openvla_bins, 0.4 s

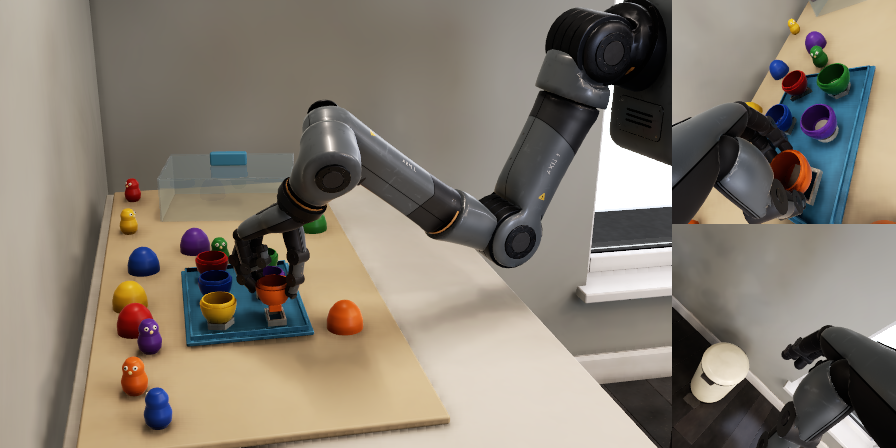R 610 -227 1765, 0 94 34, -36 -32 88, 96, tips 17 -13 122, 29 106 123, 6 107 125, -18 107 121. L -87 81 1209, 1 94 34, 86 17 -48, 41, tips 16 -17 123, 26 -76 125, 6 -74 124, -13 -42 56. Base. Camera 1386, -1 -94 -34

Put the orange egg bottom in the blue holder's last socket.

128 128 128 128 128 128 255 128 128 128 128 128 128 128 128 128 128 128 128 128 133 129 130 126 125 69 128 128 128 128 128 128 128 128 128 128 128 128 128 128 128
